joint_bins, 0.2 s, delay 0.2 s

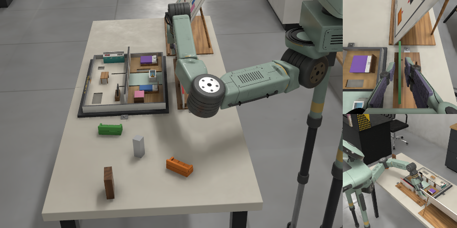R joints -33 90 71 118 78 71 3, 599 -315 77, 0 -58 -82, -100 0 0, 24. Torso joints 558. Camera 661 1231 838, -1 -83 -56, -100 4 -3

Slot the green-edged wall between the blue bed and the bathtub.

128 127 129 129 129 127 128 51 128
